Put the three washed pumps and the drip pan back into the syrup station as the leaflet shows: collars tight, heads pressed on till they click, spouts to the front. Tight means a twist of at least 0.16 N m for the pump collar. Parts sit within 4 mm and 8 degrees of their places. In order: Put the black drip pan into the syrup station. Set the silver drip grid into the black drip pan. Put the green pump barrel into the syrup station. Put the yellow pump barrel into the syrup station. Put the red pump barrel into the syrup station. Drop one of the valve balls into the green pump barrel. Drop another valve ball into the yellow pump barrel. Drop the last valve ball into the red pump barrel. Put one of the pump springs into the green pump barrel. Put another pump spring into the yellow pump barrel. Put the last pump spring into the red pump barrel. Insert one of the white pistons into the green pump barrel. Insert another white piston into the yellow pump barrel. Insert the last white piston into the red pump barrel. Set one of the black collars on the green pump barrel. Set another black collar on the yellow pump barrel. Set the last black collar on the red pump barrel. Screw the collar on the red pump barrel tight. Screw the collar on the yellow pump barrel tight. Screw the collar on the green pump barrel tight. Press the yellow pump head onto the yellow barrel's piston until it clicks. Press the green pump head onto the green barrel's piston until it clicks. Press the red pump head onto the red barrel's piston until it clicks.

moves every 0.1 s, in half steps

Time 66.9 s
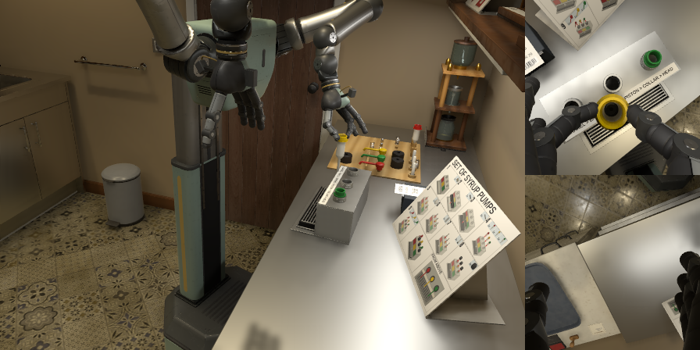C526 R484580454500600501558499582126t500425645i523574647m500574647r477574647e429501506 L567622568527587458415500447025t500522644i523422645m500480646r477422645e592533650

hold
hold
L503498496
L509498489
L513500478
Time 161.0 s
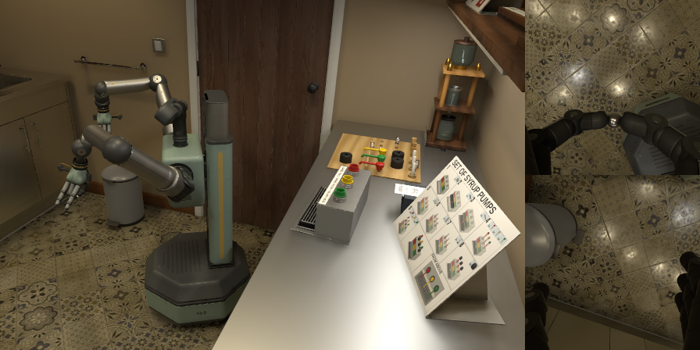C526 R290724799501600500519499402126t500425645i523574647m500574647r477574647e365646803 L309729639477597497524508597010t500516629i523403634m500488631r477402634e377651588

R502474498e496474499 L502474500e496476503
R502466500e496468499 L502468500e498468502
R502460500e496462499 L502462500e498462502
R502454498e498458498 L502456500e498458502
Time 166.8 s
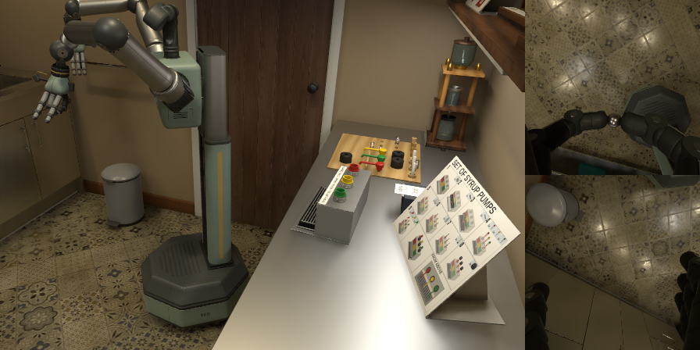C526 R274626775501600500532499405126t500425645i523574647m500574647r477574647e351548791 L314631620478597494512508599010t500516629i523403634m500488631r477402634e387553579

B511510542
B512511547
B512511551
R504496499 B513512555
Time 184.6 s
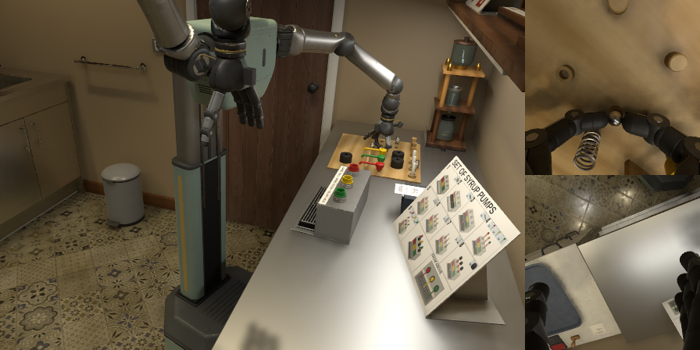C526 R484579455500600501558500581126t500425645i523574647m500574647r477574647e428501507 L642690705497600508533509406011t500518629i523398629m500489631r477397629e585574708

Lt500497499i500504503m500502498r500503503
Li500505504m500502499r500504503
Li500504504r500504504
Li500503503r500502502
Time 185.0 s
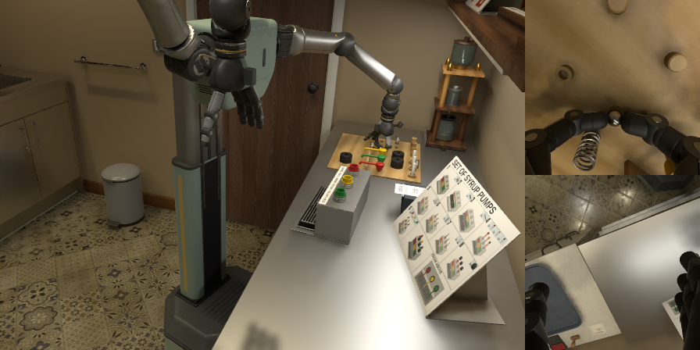C526 R484579455500600501558500581126t500425645i523574647m500574647r477574647e428501507 L642690705497600508533509406010t500517629i523402633m500489631r477403634e585574708

L498494500
L498476498502500498500i500501500
L496456497501502496500
L488434483501506494500i500500499
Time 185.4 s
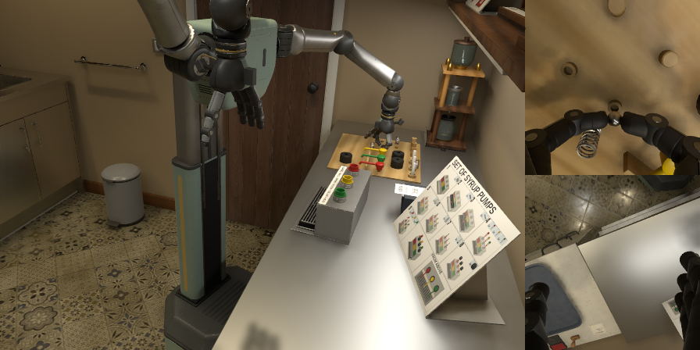C526 R484579455500600501558500581126t500425645i523574647m500574647r477574647e428501507 L642685704498600509532509406010t500517629i523405635m500489631r477403634e583571711

L477422467503510492500i500500501
L464426446505514489500
L454434428504514487500
L451446418502514488500
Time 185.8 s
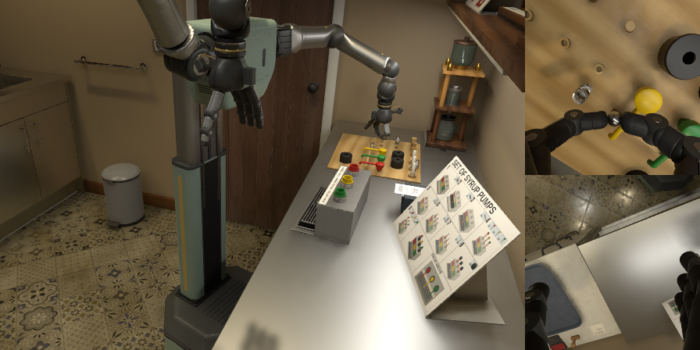C526 R484579455500600501558500581126t500425645i523574647m500574647r477574647e428501507 L635670693507599511524509403010t500517629i523404635m500489631r477403634e574568721

L448456414502514488500i500499499
L446466412503514490500
L446470410503514490500
L446474410500514488500i500501500
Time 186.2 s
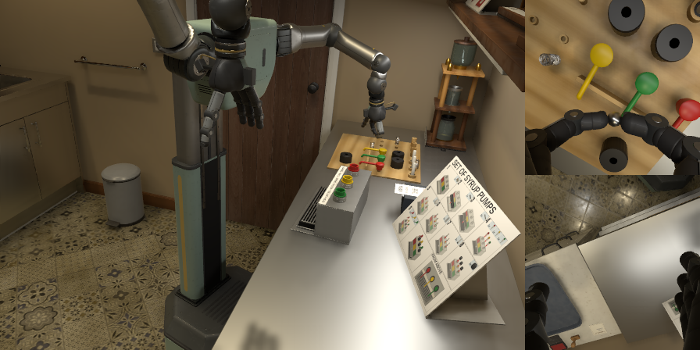C526 R484579455500600501558500581126t500425645i523574647m500574647r477574647e428501507 L625662674518598512514510402010t500517629i523404634m500489631r477403634e574567722

L443476409500514488500
L441476409500514488500e539488456
Re501500496 L444478411500514488500e545482445
L443478409500516488500e551480431
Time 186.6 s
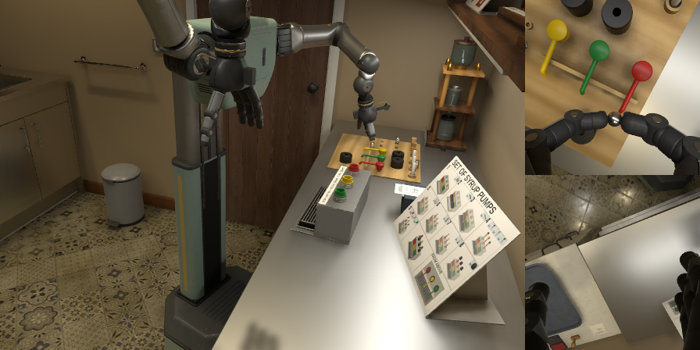C526 R484579455500600501558500581126t500425645i523574647m500574647r477574647e428501507 L613657654529595510505509401010t500517629i523405635m500489631r477403634e581564714

L445480408500516488500e557472414
L445478408498514488500e558450393
L444478411498514488500e555432367
L444478415500514488500e544422345
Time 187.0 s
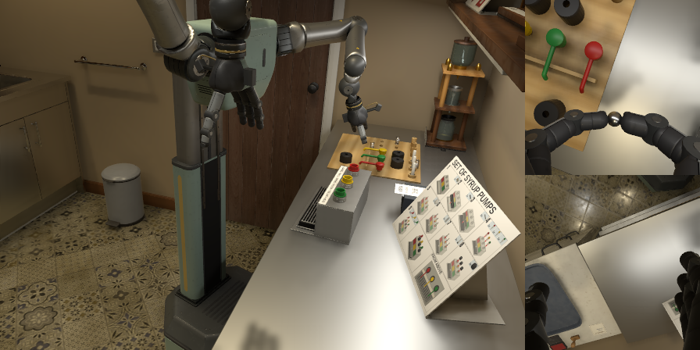C526 R484580455500600501558500581126t500425645i523574647m500574647r477574647e428501507 L602652634539592506494509401010t500517629i523405635m500489631r477403634e593554691

L444478413498514488500e525420323
L446478412498512488500e504428320
L446478410498514488500e482436319
L446478410498514488500e456436320
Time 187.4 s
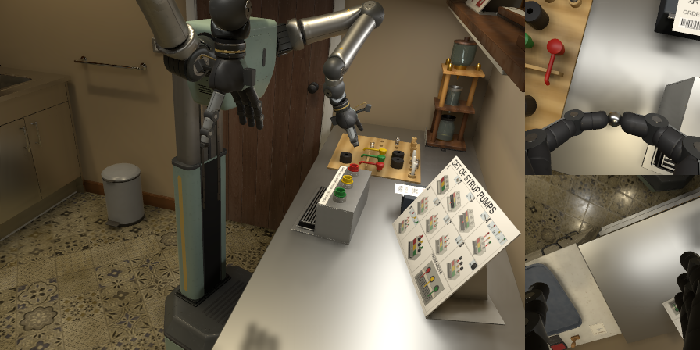C526 R484580455500600501558500581126t500425645i523574647m500574647r477574647e428501507 L591648613548587501484509402010t500517629i523405635m500489631r477403634e595538651

L446480412496514488500e433438331
L448482412496514486500e425458349
L451488410496514486500e415470366
L465500420497514490500e430490402
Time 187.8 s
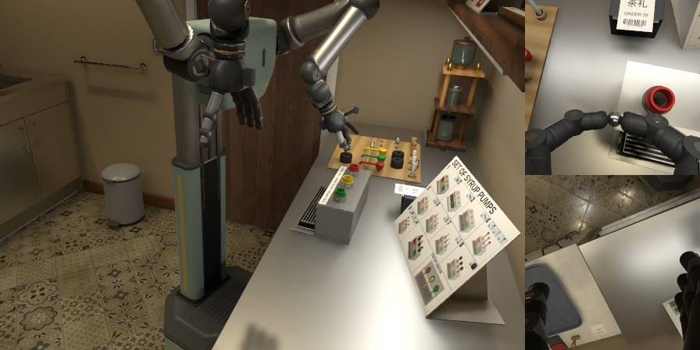C526 R483580454500600501558499581126t500425645i523574647m500574647r477574647e428501507 L580644593557582493475509404010t500517629i523405635m500489631r477403634e579528617

L481512432497512492500
L496522456497508494500
L509526477497506494500
L509516491
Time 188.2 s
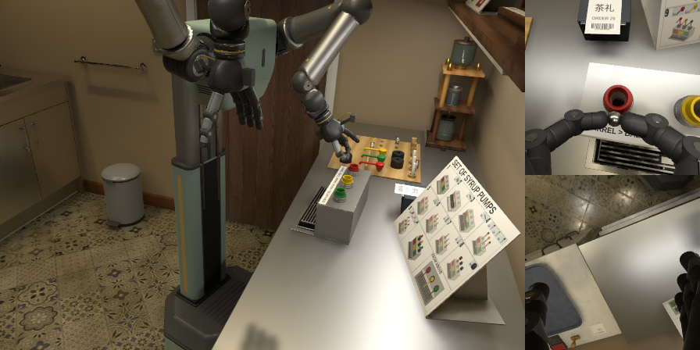C526 R483580455500600501558499581126t500425645i523574647m500574647r477574647e428501507 L578648582561579488470509405010t500517629i523405635m500489631r477403634e573532606

hold
hold
hold
hold
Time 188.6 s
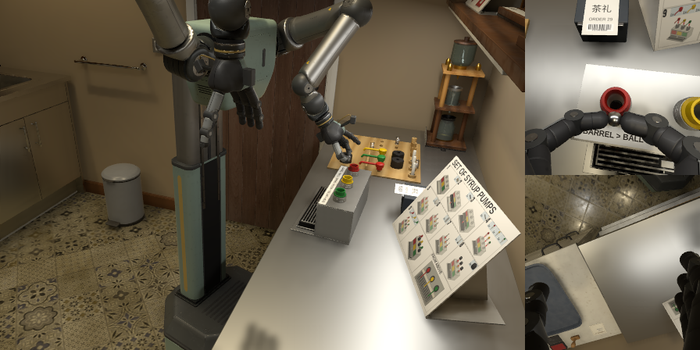C526 R483580455500600501558499581126t500425645i523574647m500574647r477574647e428501507 L579649581561578488469509405010t500517629i523405635m500489631r477403634e573532606

L501500504
L503502506
hold
L501500506
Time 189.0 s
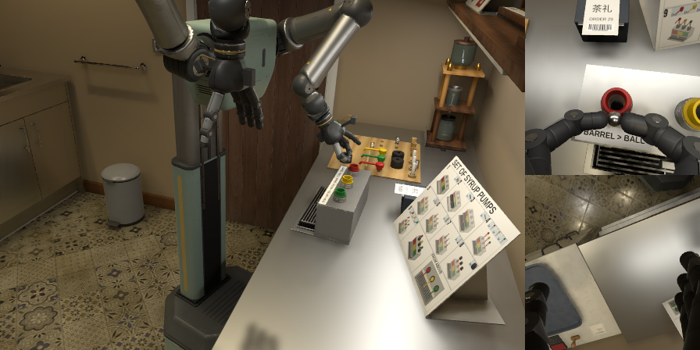C526 R484580455500600501558499581126t500425645i523574647m500574647r477574647e428501507 L579649581561578488469509405010t500517629i523405635m500489631r477403634e573533606

hold
hold
hold
L504500501
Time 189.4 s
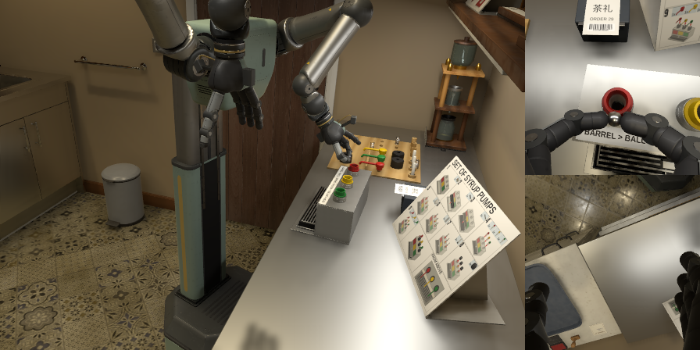C526 R483580455500600501558499581126t500425645i523574647m500574647r477574647e428501507 L579649582561578488469509405010t500517629i523405635m500489631r477403634e573533606

L510500499
L516500498
L520502495
L516504496
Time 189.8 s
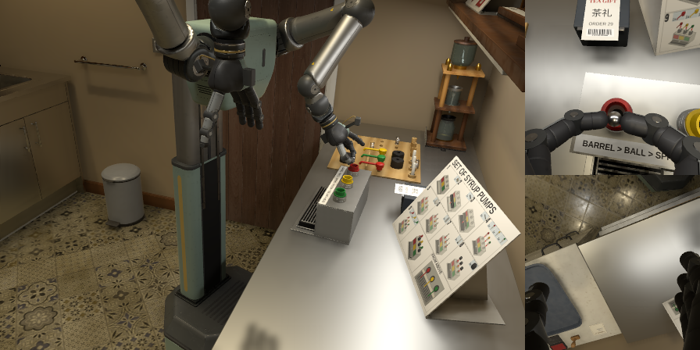C526 R483580455500600501558499581126t500425645i523574647m500574647r477574647e428501507 L583650580561578488469509405010t500517629i523405635m500489631r477403634e575533608

L510504499
L506506501
L502508502
L498508502t500499500m500501500
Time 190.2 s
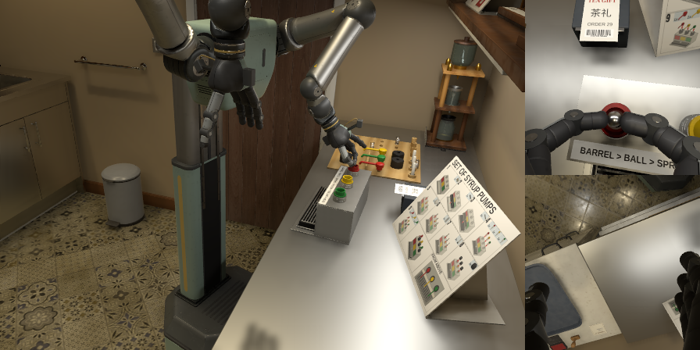C526 R483580455500600501558499581126t500425645i523574647m500574647r477574647e428501507 L584651580561579488469509405010t500517629i523405635m500489631r477403634e576534608

L498508502t500501500m500499500r500499500
hold
Lt500502500m500499500
Lm500499500r500500501
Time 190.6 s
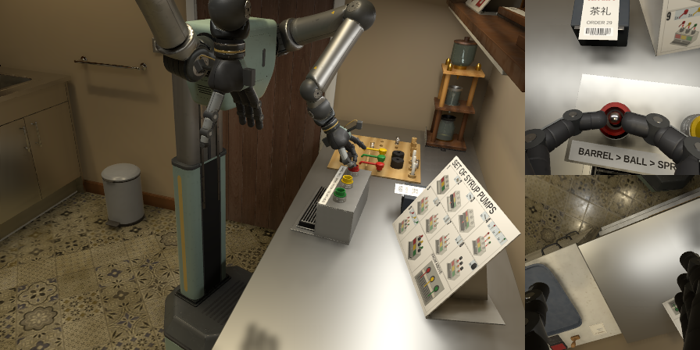C526 R483580455500600501558499581126t500425645i523574647m500574647r477574647e428501507 L584652580561578488469509405013t500518629i523405635m500487631r477403633e576535608

Lt500503500i500498499m500495500r500499500
Li500495497m500495500r500497498
Lt500501500i500494496r500496497
Li500496496
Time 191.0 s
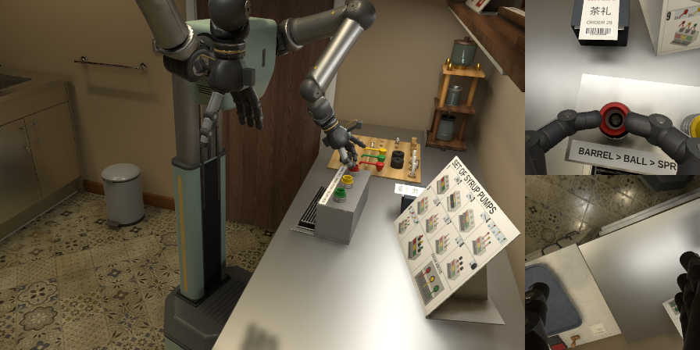C526 R483580455500600501558499581126t500425645i523574647m500574647r477574647e428501507 L584652580561578488469509405019t500520629i523399631m500483631r477400631e576535608

Lr500498498
Li500498498r500498498
L498498502
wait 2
L499498504i500496496
hold
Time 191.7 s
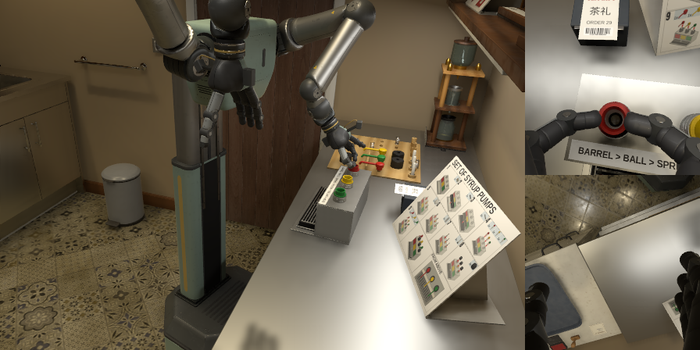C526 R483580455500600501558499581126t500425645i523574647m500574647r477574647e428501507 L584652580561578488469509405020t500520629i523400631m500482631r477397629e576535608

L501490504
L500478502i500498498
L498476502
L499486504
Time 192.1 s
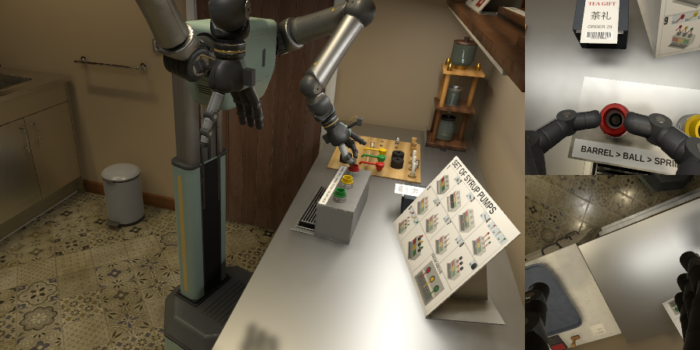C526 R483580455500600501558499581126t500425645i523574647m500574647r477574647e428501507 L584649580561578488469509405020t500520629i523400632m500482631r477397629e576533609

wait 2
Li500496496m500499500
Lt500506507m500493506
Lt500523516m500476515
Lt500541517m500457516
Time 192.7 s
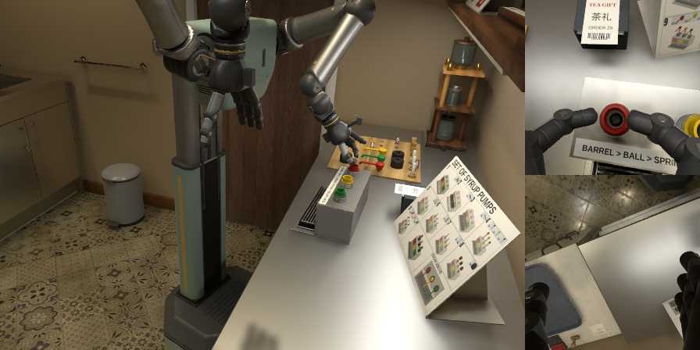C526 R483580455500600501558499581126t500425645i523574647m500574647r477574647e428501507 L584648580561578488469509405034t500526636i523401632m500474638r477397629e576532609

Lt500546510m500453509
Lt500537502m500466501
Lt500522497
hold
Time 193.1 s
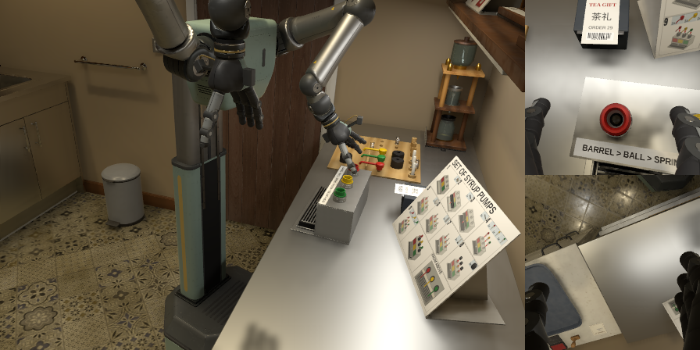C526 R483580455500600501558499581126t500425645i523574647m500574647r477574647e428501507 L584648580561578488469509405126t500572646i523401632m500427647r477397629e576532609

hold
L504484512496500499500t500500499i500497497m500502499
L511470523489498495500t500496500m500505500
L524472545485496494500t500493500m500508500e510478531
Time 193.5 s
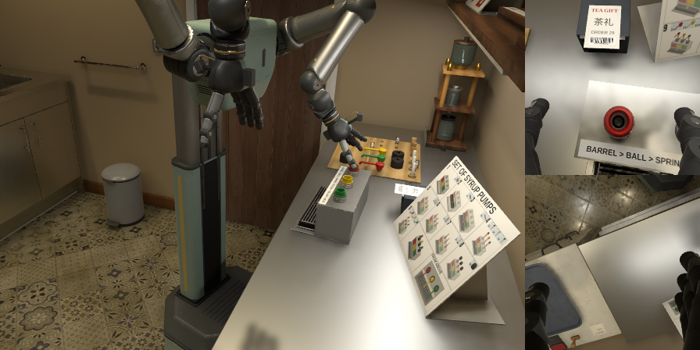C526 R483580454500600501558499581126t500425645i523574647m500574647r477574647e428501507 L585645582562577485470506405126t500573645i523401632m500429647r477397629e577530612

L535484568485494492500t500490500m500509500
L546496585485492490500t500489500m500510500
L551508592487490490500t500491499m500510499
L551512594491490491500t500493499m500510499e555544567
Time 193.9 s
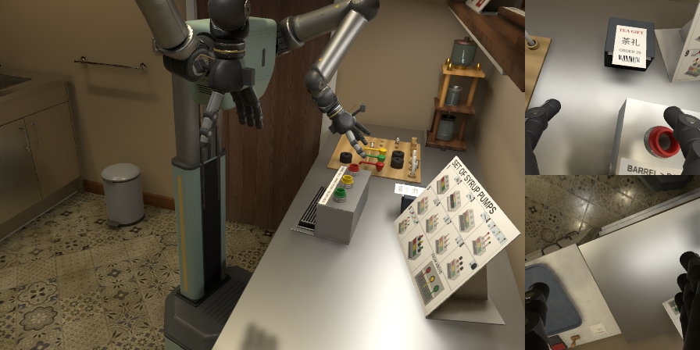C526 R483580455500600501558499581126t500425645i523574647m500574647r477574647e428501507 L594644598568571481475497403103t500561645i523401633m500441647r477397629e582530620

L551514592493490491500t500494500m500510500e577564609
L551516596495490493500t500494500m500511500e574570641
L551514592499490494500t500493500m500511500e555556666
L543510579501492496500t500492500m500512500e530540676
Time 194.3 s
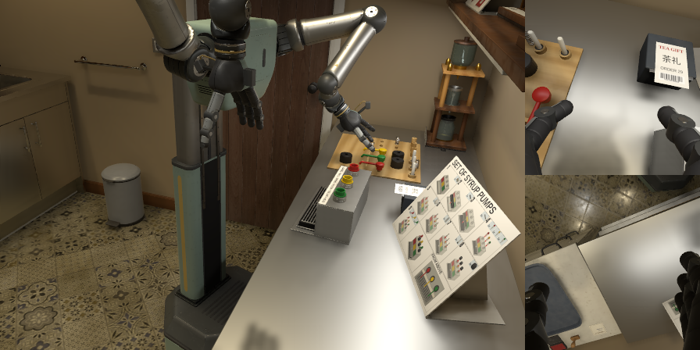C526 R484580455500600501558499581126t500425645i523574647m500574647r477574647e428501507 L606647618572567484482495402083t500555645i523401633m500454647r477397629e597543650

L533508566502494498500t500491500m500512500e507532671
L530508557502494500500t500491500m500512500e484532678
L530508555502494502500t500491500m500512500e459544693
L529508553502496502500t500491500m500512500e435558690
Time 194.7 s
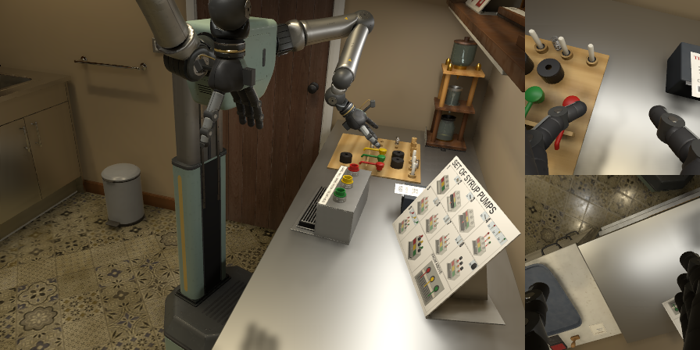C526 R483580455500600501558499581126t500425645i523574647m500574647r477574647e428501507 L614650632573567489487497401060t500546645i523401633m500468647r477397629e594551689

L529506553500496502500t500491500m500505500e418562670
L532506558500496502500t500491500m500505500e403566650
L535506562502496502500t500490500e392578628
L539508567502496502500t500489500e395570601
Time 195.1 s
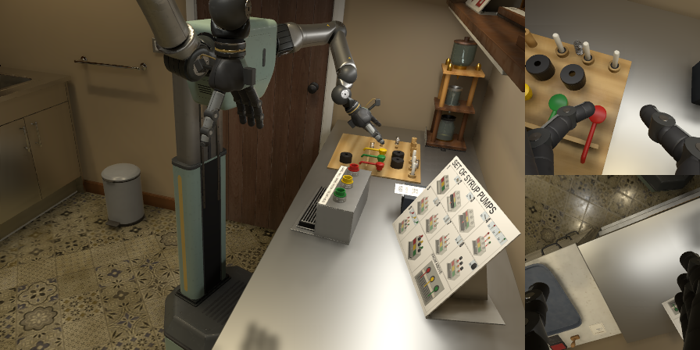C526 R484579455500600501558499581126t500425645i523574647m500574647r477574647e428501507 L621652645572569492491498400043t500536645i523401633m500475647r477397629e573567722

L545510581502494500500t500498500m500502500e405540575
L550512584502492500500t500498499i500498498m500504499r500503502e426524552
L551514592502492502500t500498500i500496496m500501500r500499500e446500536
L552512590500492502500t500494500i500496496r500499499e463488523
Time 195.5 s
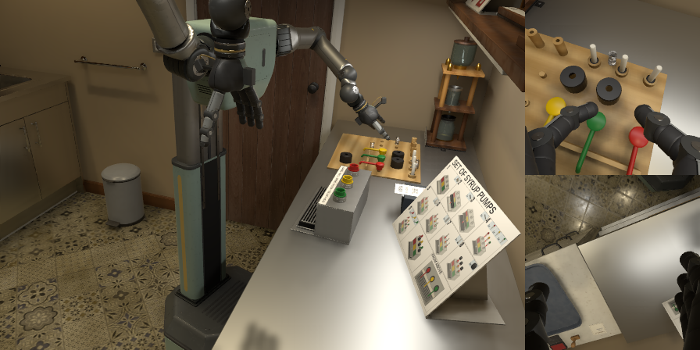C526 R484579455500600501558499581126t500425645i523574647m500574647r477574647e428501507 L632655663572570498497499400036t500531645i523402633m500478646r477399630e557572735

L551514592502492502500t500495500e476482515
L550512588500492500500t500499500m500501500
L550512590500490502500t500498499i500497497m500503499r500503502
L550512590501490504500t500498500i500496496m500499500r500499500
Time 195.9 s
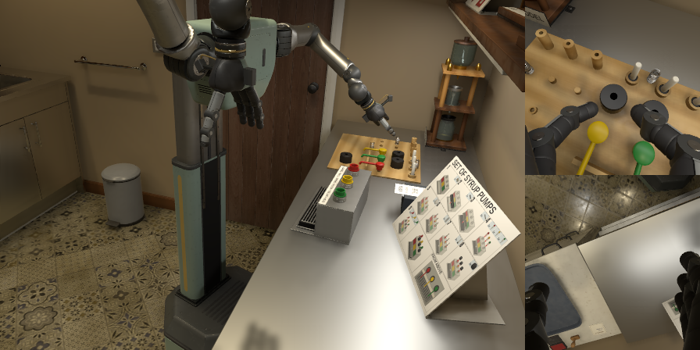C526 R484579455500600501558500581126t500425645i523574647m500574647r477574647e428501507 L644658683570571503504500400032t500528645i523402633m500478646r477398629e551569738

L551514592501490506500i500493494
L550514590501492508500t500498500
L550512588500492512500i500496496e515504492
L552514590498490514500e525504489
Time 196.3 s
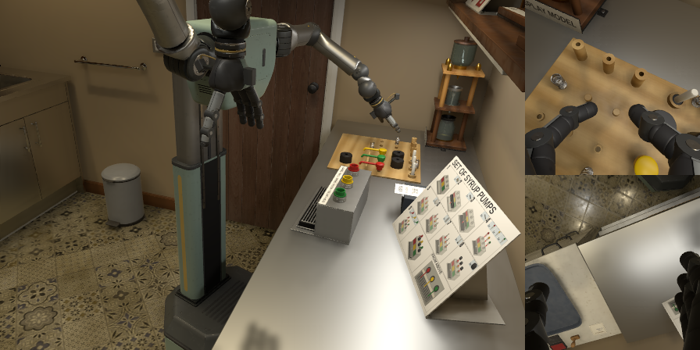C526 R484579455500600501558500581126t500425645i523574647m500574647r477574647e428501507 L655662704565576507511501401031t500526645i523397629m500477646r477397628e553569737

L552518588498490514500i500500499e538502479
L550526586498492516500i500498498
L542538573498492516500i500498498
L532546558498492516500
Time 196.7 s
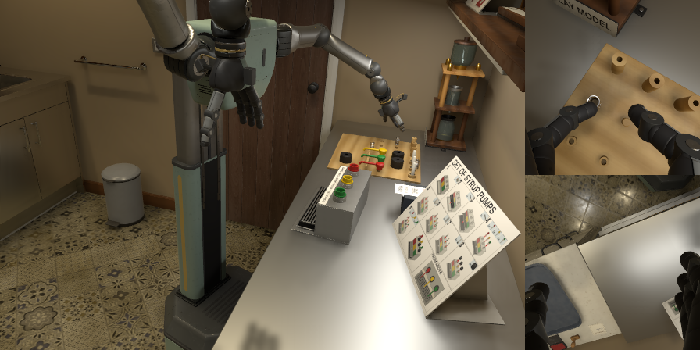C526 R484579455500600501558500581126t500425645i523574647m500574647r477574647e428501507 L666668722555583509517500401031t500525645i523401633m500477646r477397629e563569731

L519544534498494512500
L506534513499496506500i500498498
L497518504i500495496
hold
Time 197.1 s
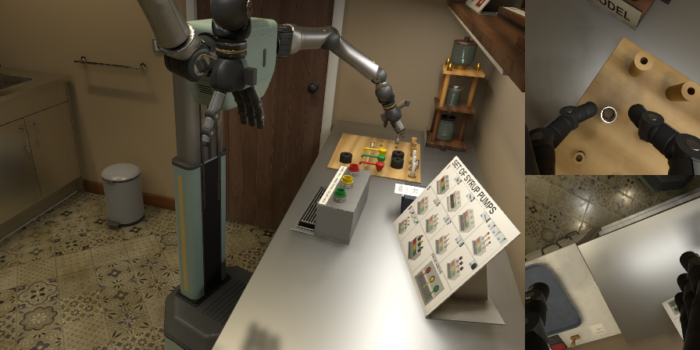C526 R484579455500600501558500581126t500425645i523574647m500574647r477574647e428501507 L669676727549587510520500402031t500525645i523403634m500477646r477397629e571571725

hold
hold
Li500498498
hold
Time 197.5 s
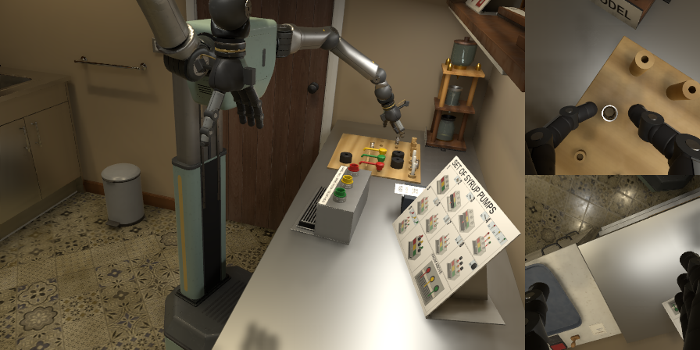C526 R484579455500600501558500581126t500425645i523574647m500574647r477574647e428501507 L668676727549586510520500402031t500525645i523399630m500477646r477397629e571571725

L498496498
L496496497i500497498
hold
Li500498498
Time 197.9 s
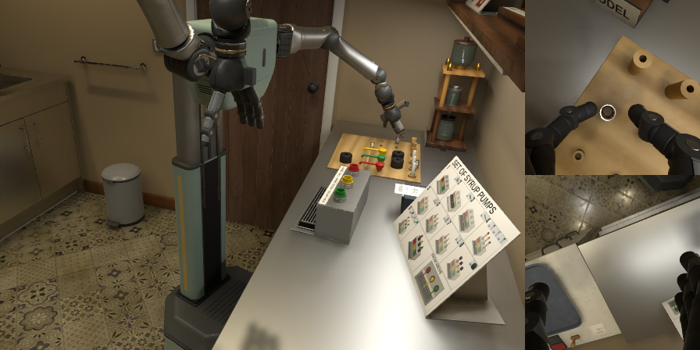C526 R484579455500600501558500581126t500425645i523574647m500574647r477574647e428501507 L668676726549586510520500402031t500525645i523398630m500477646r477397629e570571725

hold
hold
L496498501
L494500503
L495504505
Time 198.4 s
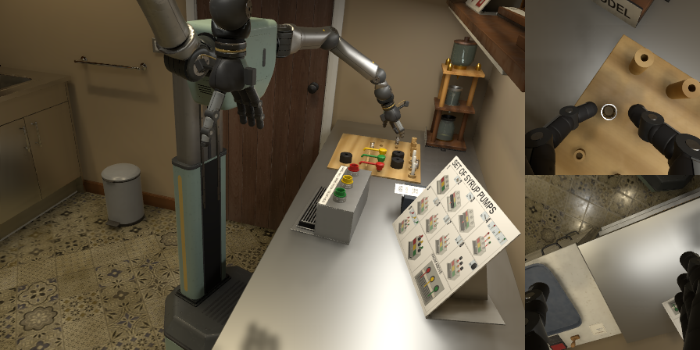C526 R484579455500600501558500581126t500425645i523574647m500574647r477574647e428501507 L668677727549586510520500402031t500525645i523397629m500477646r477397629e570571725

L495508505500500502500
L496512501
L496516499t500498500m500501500
L496518501t500495500m500505500
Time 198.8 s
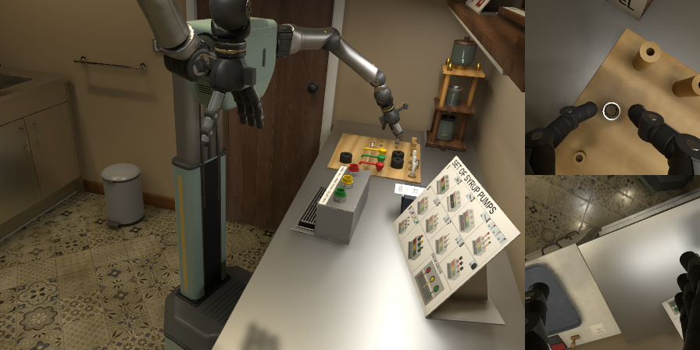C526 R484579455500600501558500581126t500425645i523574647m500574647r477574647e428501507 L667680727548587510520500402030t500525645i523397629m500477646r477397629e572571724

L498516500t500492500m500508500
L498510500t500498500m500504500
Lt500496499i500502502m500505498r500502502
Lt500499500i500501500m500501500r500501501
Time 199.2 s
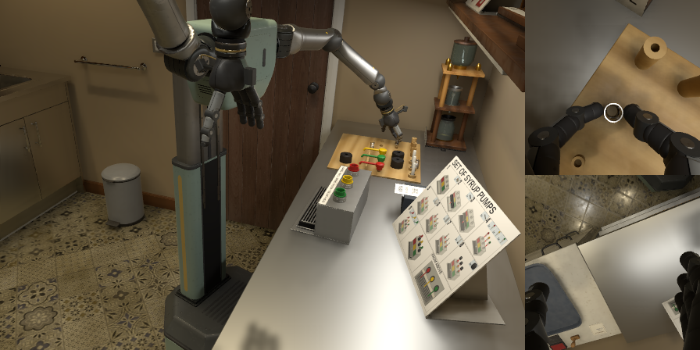C526 R484579455500600501558500581126t500425645i523574647m500574647r477574647e428501507 L667683727548587510520500402018t500520645i523398629m500484646r477397629e573572722

Lt500495500m500504500
Lt500500501m500499500
Lt500497499i500501501m500505498r500501501
Lt500494497i500502502m500509496r500504504
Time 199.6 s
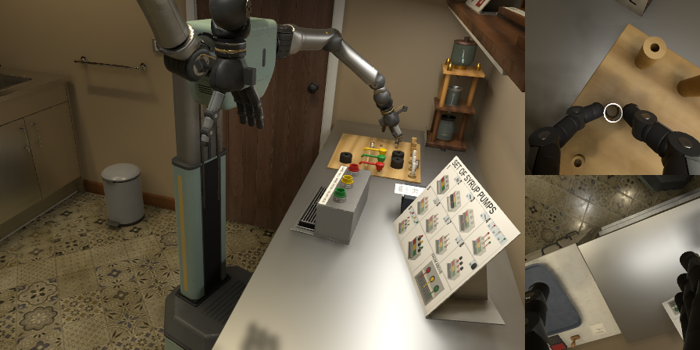C526 R484579455500600501558500581126t500425645i523574647m500574647r477574647e428501507 L667683727548587510520500402016t500518645i523399630m500484646r477398630e573572722

Lt500493497i500505504m500511496r500506505
Li500506505r500507505
Lt500493498i500506505m500511497r500506505
Li500506505r500507505
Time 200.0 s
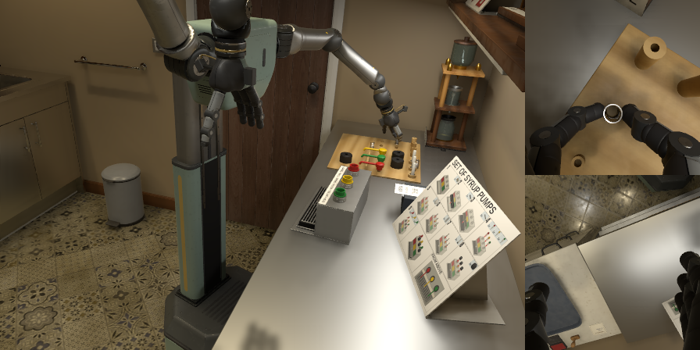C526 R484579455500600501558500581126t500425645i523574647m500574647r477574647e428501507 L667683727548587510520500402015t500517644i523405635m500485646r477405636e573572722

L496496501i500507504m500511496r500507504
Li500507504r500506504
L498496500i500507504r500507504
Li500505503r500507504
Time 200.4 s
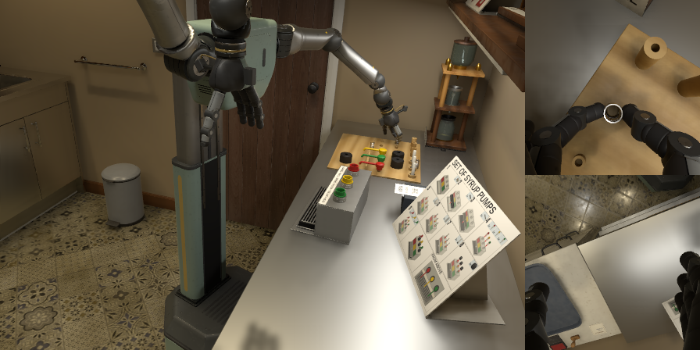C526 R484579455500600501558500581126t500425645i523574647m500574647r477574647e428501507 L667682727548587510520500402014t500518645i523413640m500485646r477414641e573572722

Li500505503r500505503
L498484498i500505503r500504502
L498464498
L493442495500502498500i500505503
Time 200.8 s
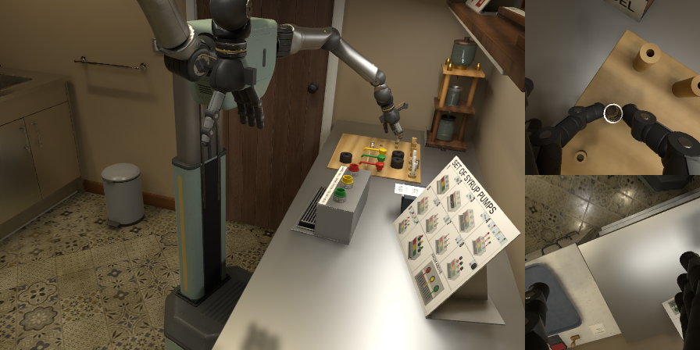C526 R484579455500600501558500581126t500425645i523574647m500574647r477574647e428501507 L667678727549587510520500402014t500518645i523418643m500485646r477419644e571571724

L488424485500508498500i500505502r500502501
L477420467500512500500
L464426442500514500500
L453438424500516500500
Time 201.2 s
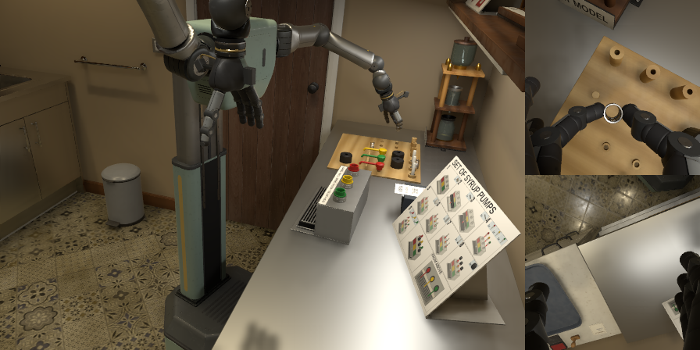C526 R484579455500600501558500581126t500425645i523574647m500574647r477574647e428501507 L662662718550586505511500401014t500518645i523423645m500485646r477420645e561569732

L446452414500518500500
L444464411500518500500
L444474411500516502500
L443478407500518502500e489504508
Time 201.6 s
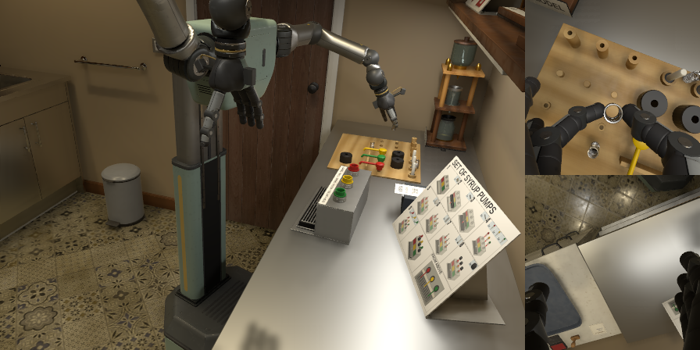C526 R484579455500600501558500581126t500425645i523574647m500574647r477574647e428501507 L650655698550587499498501400014t500518645i523423645m500485646r477421645e554568736

L441482405498518500500e494504501
L441484407498516500500e502500498
L439486405500516500500e509502495
L441486405500518500500
